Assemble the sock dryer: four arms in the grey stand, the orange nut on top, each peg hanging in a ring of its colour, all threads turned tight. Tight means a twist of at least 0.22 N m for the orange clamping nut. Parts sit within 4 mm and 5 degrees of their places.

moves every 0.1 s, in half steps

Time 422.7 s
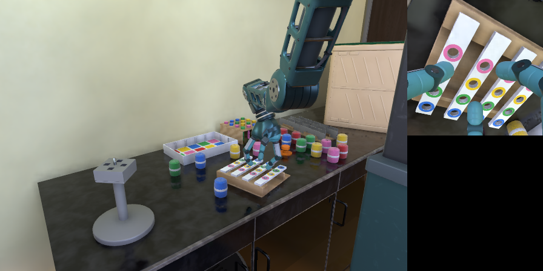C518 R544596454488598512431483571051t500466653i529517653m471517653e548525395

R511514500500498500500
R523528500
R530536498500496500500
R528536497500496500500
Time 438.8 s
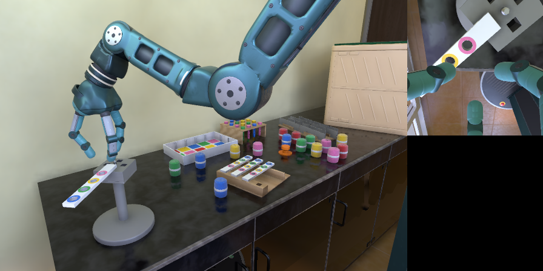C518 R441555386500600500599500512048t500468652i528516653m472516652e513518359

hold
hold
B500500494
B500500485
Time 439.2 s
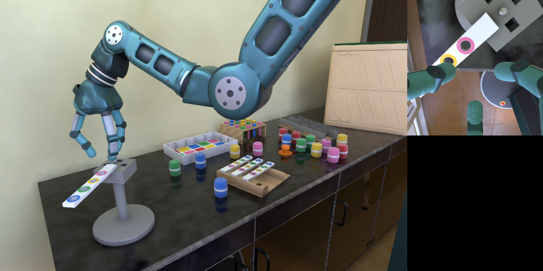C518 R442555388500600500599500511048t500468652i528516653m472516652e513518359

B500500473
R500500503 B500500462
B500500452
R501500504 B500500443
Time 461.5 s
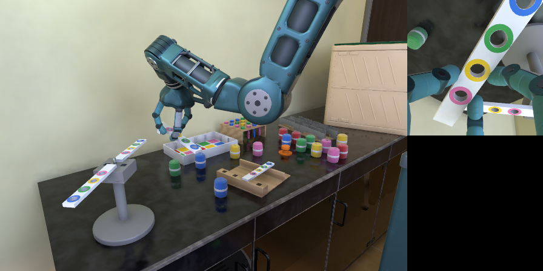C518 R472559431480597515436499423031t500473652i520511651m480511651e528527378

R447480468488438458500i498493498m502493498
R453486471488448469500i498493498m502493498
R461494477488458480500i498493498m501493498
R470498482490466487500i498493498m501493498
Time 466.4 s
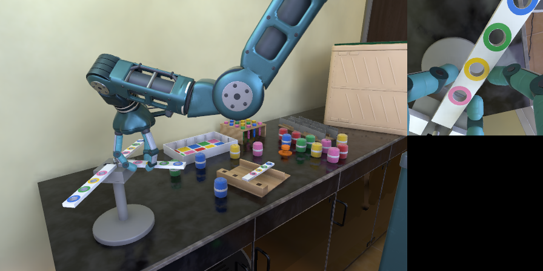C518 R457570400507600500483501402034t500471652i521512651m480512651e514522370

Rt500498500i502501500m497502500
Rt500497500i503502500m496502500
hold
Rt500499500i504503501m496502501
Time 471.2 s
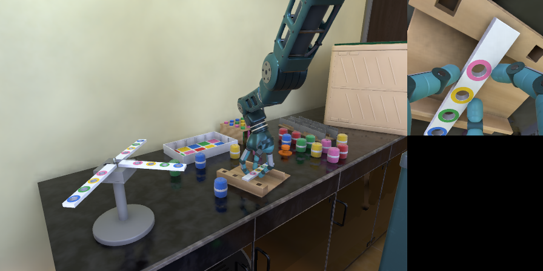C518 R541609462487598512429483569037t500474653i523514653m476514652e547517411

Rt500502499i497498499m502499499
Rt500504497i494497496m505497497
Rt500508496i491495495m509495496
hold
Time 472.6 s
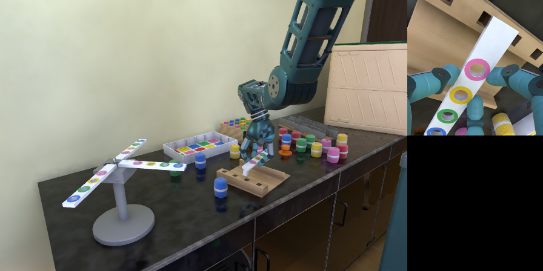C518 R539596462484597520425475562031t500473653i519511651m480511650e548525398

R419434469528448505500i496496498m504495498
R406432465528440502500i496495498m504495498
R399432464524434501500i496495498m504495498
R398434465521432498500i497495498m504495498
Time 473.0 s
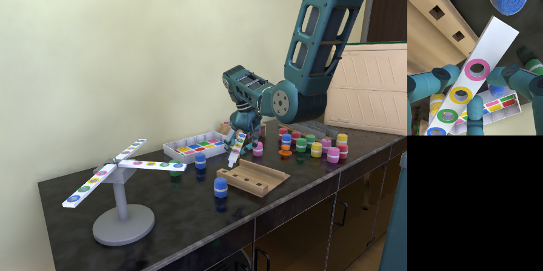C518 R520581456472592529408466520031t500473653i519511651m480511651e547530383

R399434466517432494500i497495498m504494498
R400434468514432491500i497495498m504494498
R398434468513434490500i497494498m503494498
R398434468513436490500i497494498m503494498
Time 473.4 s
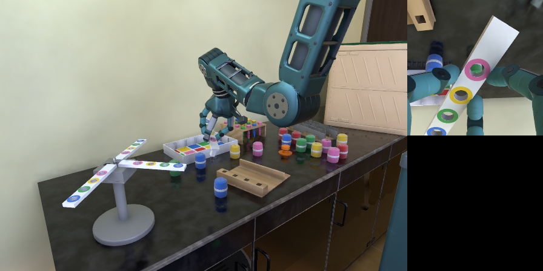C518 R498567449465591523409472471031t500473653i519511651m480511651e541529381

R398434468511436488500i497494498m503494498
R398432468510438487500i497494498m503494498
R398434468507442487500t500511496i498494499m503494498
R398434468507444487500i498494499m503494498
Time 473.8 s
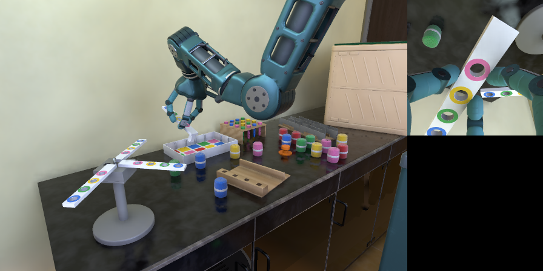C518 R476553442465593514429483432031t500473653i519511651m480511651e529525384

R398432468504448487500i498494498m503494498
R399432466501450487500i498494498m503494498
R398432468500454486500i498494498m502494498
R396432466495460485500i498494499m502494499
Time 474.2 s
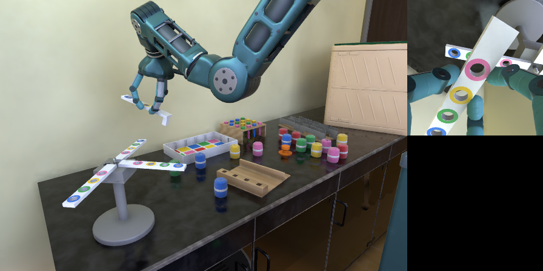C518 R455539436472596503457491410031t500473653i519511651m480511651e512516388

R396434466490466482500i498494499m502494499
R399434469487472479500i498494499m502493499
R412442473487480479500i498494498m502493498
R425452477487486482500i498494498m502493498
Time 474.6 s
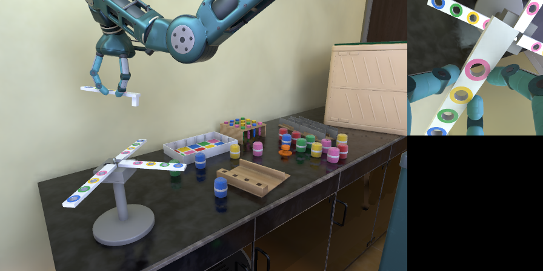C518 R434526429488599490475488404032t500473653i519511651m480512651e491494392

R436458480487488485500i498494498m502493498
R443460481491488489500i499494499m502493498
R453468485496488496500i499494499m502493498
R472482489i499494499m502493498
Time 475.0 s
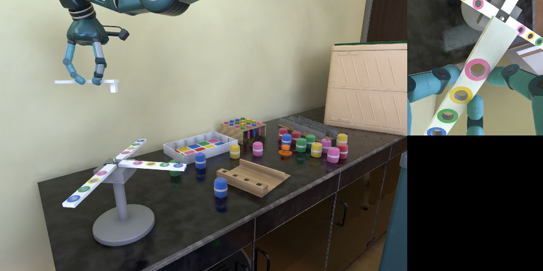C518 R422518425497598483482483403031t500473653i519511651m480511651e480471393

Ri498494498m502493498
Ri498494498m502493498
Ri498494498m502493498
Ri499494499m502493498
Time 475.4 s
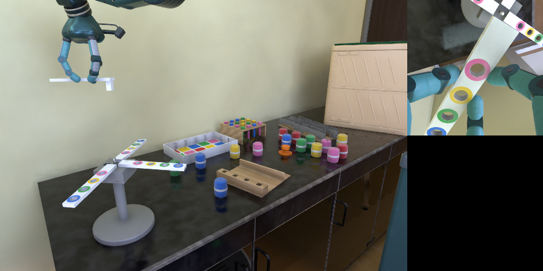C518 R421517425497598483483483403031t500473653i519511651m480511651e480470393

Ri499494499m502493498
R500502500i499494499m502493498
R500512500i498494498m502493498e500508500
R500524500i498494498m502493498e500520500
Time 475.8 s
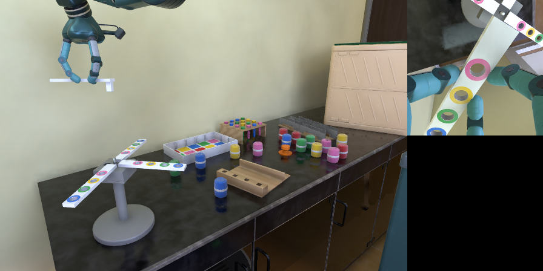C518 R421518425497598483483483403031t500473653i519511651m480511651e480470393

R501538501i498494498m502493498e500532500
R500540500i499494498m502493498e500534500
R500536500i499494498m502493498e500532500
R500530500i499494499m502493498e499530499
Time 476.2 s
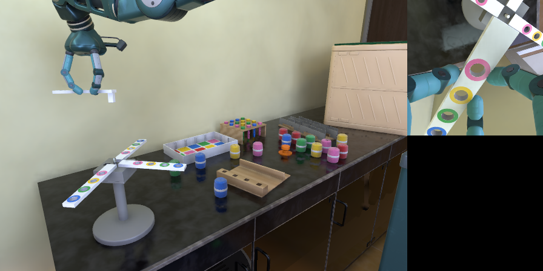C518 R421526425497598483483483403031t500473653i519511651m480511651e480477393

R500530500i499494499m502493498e499532501
R500534500i499494499m502493498e497536500
R500540500i498494498m502493498e500540500
R500538500i498494498m501493498e500538500
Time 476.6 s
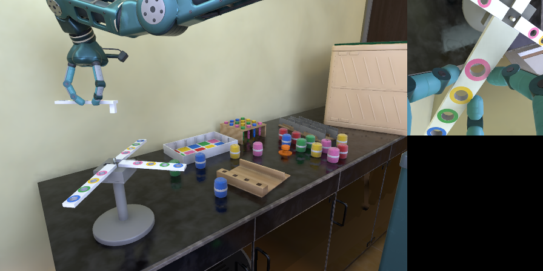C518 R421534425497598483483483403031t500473653i519511651m480511651e480484393

R500536500i499494499m501493498e500536500
R503532500t500511495i499494499m502493498e497536500
R503532500i499494499m502493498e497536500
R500534500i498494499m502493499e500534500
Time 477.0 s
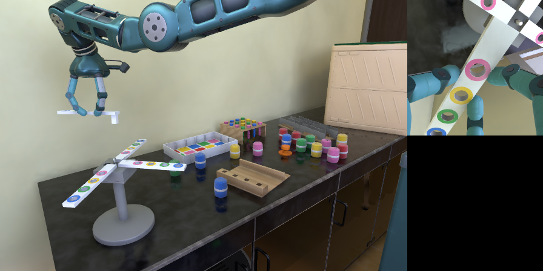C518 R421541425497598483483483403032t500473652i519511651m480512651e480492393

R500534500t500511496i498494499m502493499e497532500
R500532500i498494499m502493499e499532499
R500532500i498494498m502493498e499532499
R500532500i498494498m502493498e499532499
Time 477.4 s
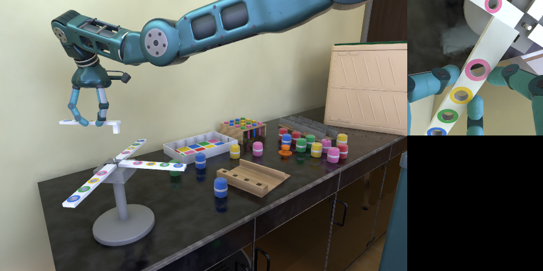C518 R421548425497598483483483403032t500473652i519511651m480512651e480499393

R500532500i498494498m502493498e497532500
R500534500i499494499m502493498e500534500
R500534500i499494499m502493498e500534500
R500526500i499494499m502493498e499532501
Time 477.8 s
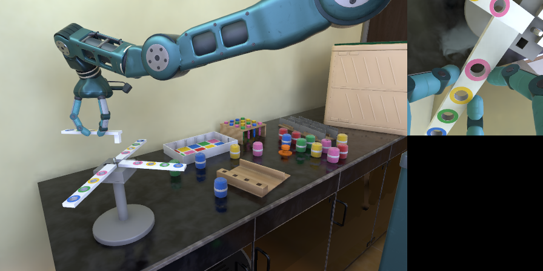C518 R421555425497598483483483403031t500473652i519511651m480511651e480506393

R501516501i498494498m502493498e497524500
R501504501i498494498m502493498e497512500
Ri498494498m502493498
Ri499494499m502493498
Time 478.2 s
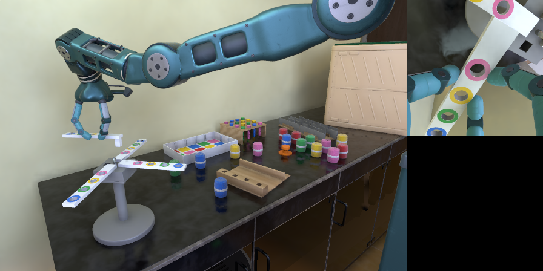C518 R421557425497598483483483403031t500473652i519511651m480511651e480509393

Ri499494499m502493498
Ri499494499m502493498
Ri498494498m502493498
Ri498494498m502493498
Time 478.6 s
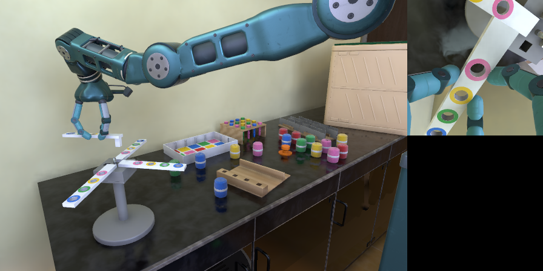C518 R421557425497598483483483403031t500473652i519511651m480511651e480509393

R501500501i498494498m502493498
Ri499494499m502493498
Ri499494499m502493498
Ri499494499m502493498
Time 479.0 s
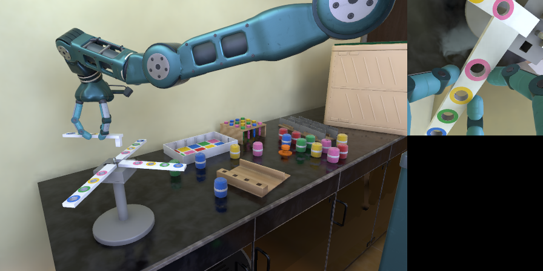C518 R421557425497598483483483403031t500473652i519511651m480511651e480509393

Ri498494498m502493498
R498496487501500499500i498494498m502493498
R494490463506500497500i498494498m502493498
R488490441510500496500i499494499m502493498
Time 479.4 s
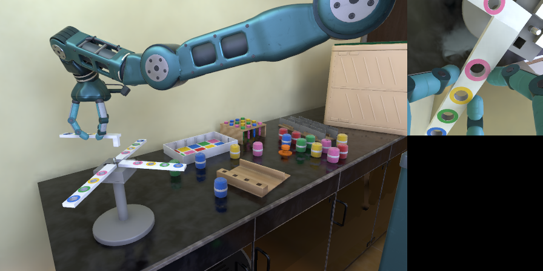C518 R420556421498599485483485403031t500473652i519511651m480511651e479510391

R485496427513502496500i499494499m502493498
R486506431511502497500i499494499m502493498
R489518448507500498500i498494499m502493499
R494522472504498499500i498494498m502493498
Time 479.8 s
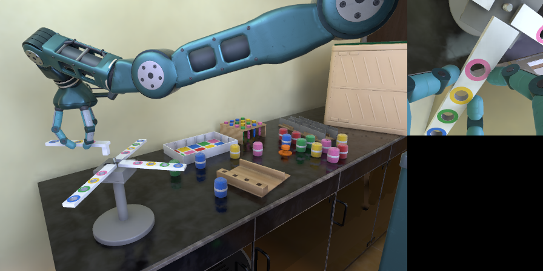C518 R417558408500600492482493402032t500473652i519511651m480512651e477512381

R498524487i498494498m502493498
R501522496500500500500i498494498m502493498
R501520499i499494499m502493498
R500514500i499494499m502493498
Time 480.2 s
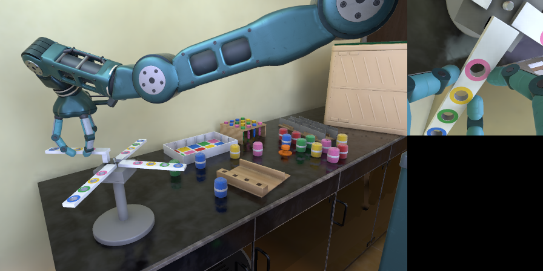C518 R417562407500600493482493402031t500473652i519511651m480511651e477514380

R500512500i499494499m502493498
R499512501i498494498m502493498
R500514500i498494498m502493498
R500510500i498494498m502493498
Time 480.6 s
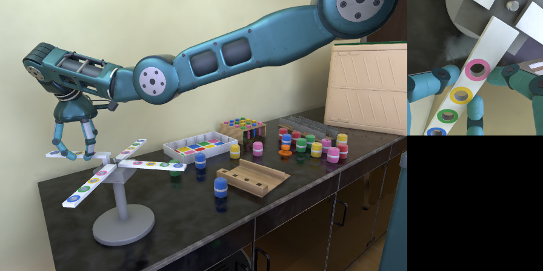C518 R417565408500600493482493402031t500473652i519511651m480511651e477515380

Ri499494499m502493498
Ri499494499m502493498
Ri499494499m502493498
Ri498494498m502493498
R501502501501500501500i498494498m502493498
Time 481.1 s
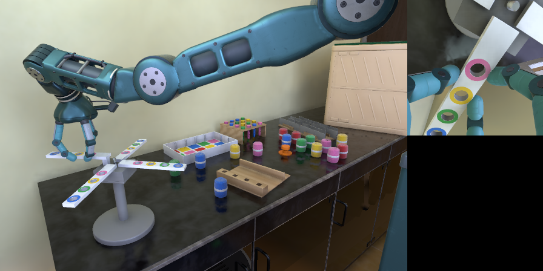C518 R417565407500600493482493402031t500473652i519511651m480511651e477515380

R503508500501500504500i498494499m502493499
R503514500501500504500i499494499m502493499
R503514500500500503500i499494499m502493498
R503514500500500503500i498494498m502493498
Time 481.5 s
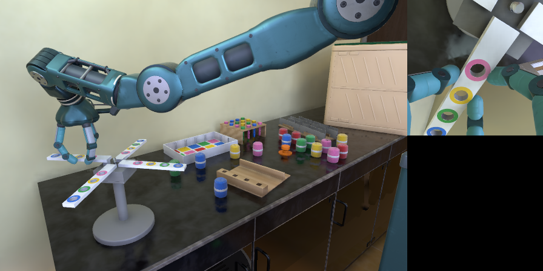C518 R417567407498600494482493402032t500473652i519511651m480512651e479519379

R503514500i498494499m502493498
R501512499i499494499m502493498
Ri499494499m502493498
Ri499494499m502493498
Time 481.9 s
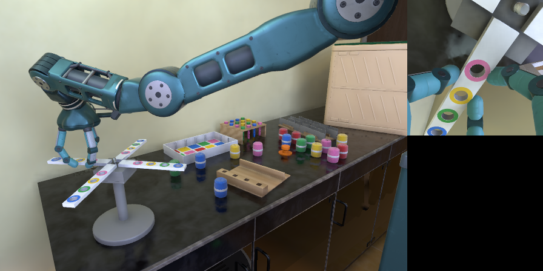C518 R417570407497600494482493402031t500473652i519511651m480512651e479521379

R501500501i499494499m502493498
Ri499494499m502493498
Rt500506498i499497499m501496499
Rt500499500i499500500m500500501
Ri501500500m499501500
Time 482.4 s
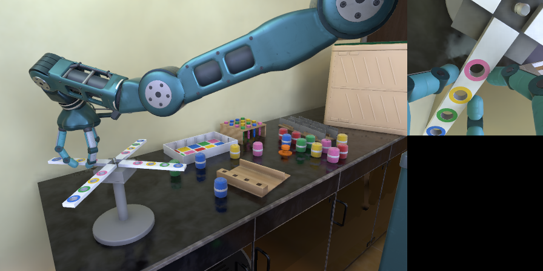C518 R417570408497600494482493402033t500471653i519511651m479512652e479521379

Rt500499500i502501500m498501500
Rt500499500i503502500
Rt500498500i503502500m497502500
Rt500494500i509505501m494504501
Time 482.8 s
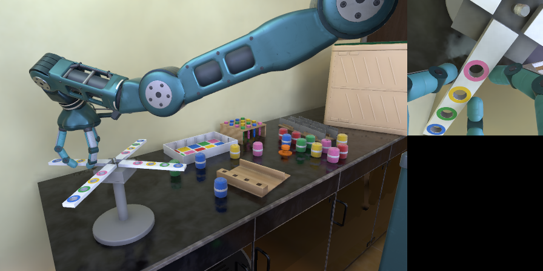C518 R417570408497600494482493402039t500469653i522513651m477513652e480521379

Rt500495500m494504501
Rt500498500
Rm497502500
R500488500
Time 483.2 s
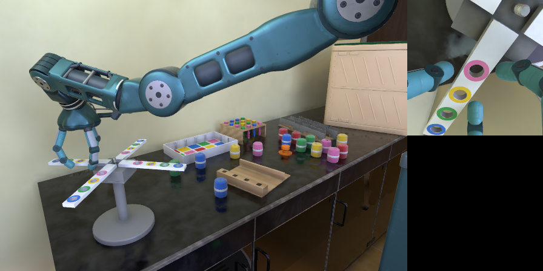C518 R417570408497600494482493402051t500466653i529517652m471517652e480521379

R500468500501500501500
R510450510503498506500t500501500m501500500
R529444525507494510500
R553450549512492514500
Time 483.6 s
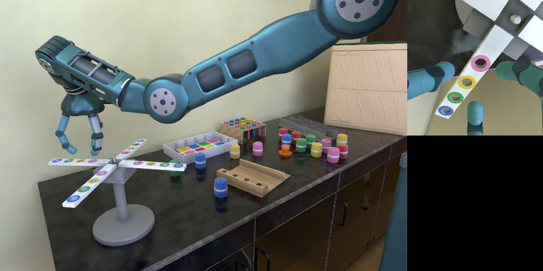C518 R421560411492600498485496401050t500467653i529517652m471517652e481525380

R575460569516490515500
R591476582519492512500
R595492589516498507500
R594504590510502498500
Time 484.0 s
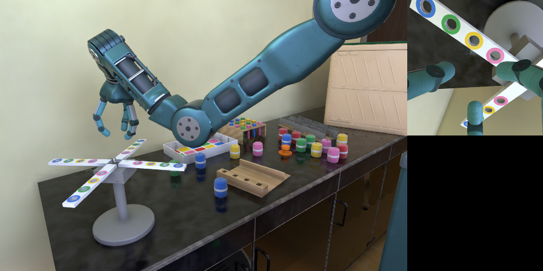C518 R440555428484598509489507401050t500467653i529517652m472516652e493540385

R594510593506506491500
R594514593500508489500
R594514593496510487500
R594512593494510486500
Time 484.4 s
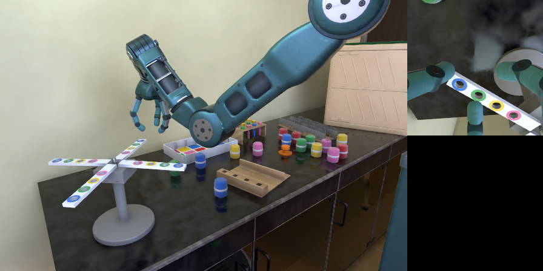C518 R460558447492599508484507402050t500467653i529517652m472516652e502545396

R594514593493510487500
R592516592493508490500
R594516590496504493500
R595516592500500494500
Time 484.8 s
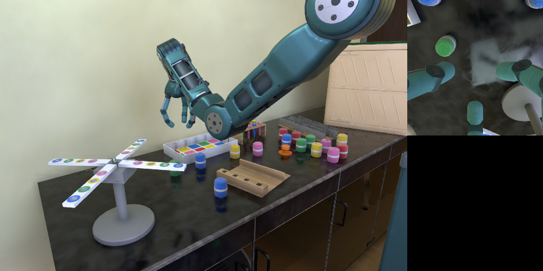C518 R480561466499600504480503402050t500467653i529517652m472516652e512544407

R594518590504498496500
R594518590506498497500
R595518589506498497500
R594518590507498498500
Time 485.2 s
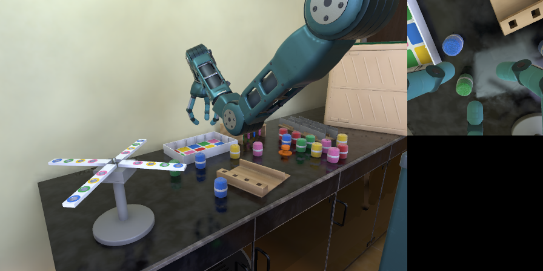C518 R501565484501600506482506402050t500467653i529517652m472516652e523545415

R595518592507498498500
R595518592
R594518590504498499500
R592516589506498500500
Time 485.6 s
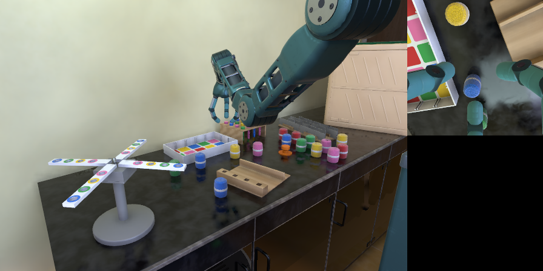C518 R521569503502600509483509402050t500467653i529517652m472516652e534543423

R592518589506500500500
R583514581504502499500
R565512563504504499500
R540506542
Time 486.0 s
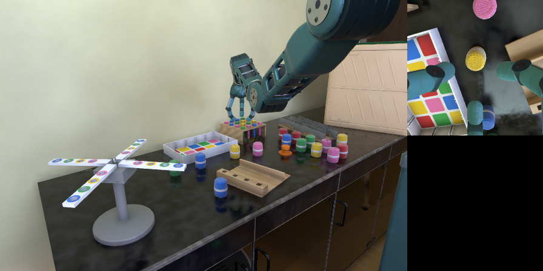C518 R538573518503599511481511402050t500467653i529517652m472516652e543535431

R517502519
hold
hold
R499500499
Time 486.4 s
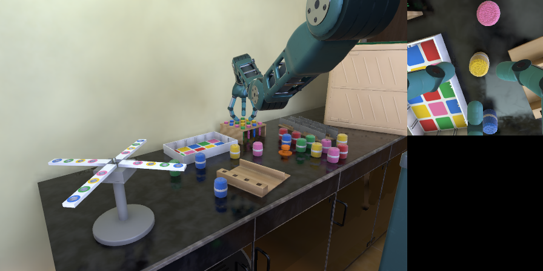C518 R539572519503599512481512403050t500467653i529517652m472516652e544534433

hold
B501500496
B502500485
B503500467
R504500501 B505500449
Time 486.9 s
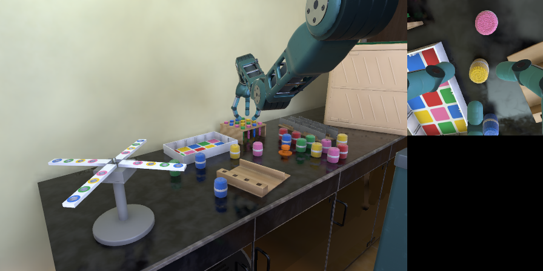C518 R546572521504599512477512403050t500467653i529517652m472516652e548534434

B506500438
B507500434
B507500437
B506500444
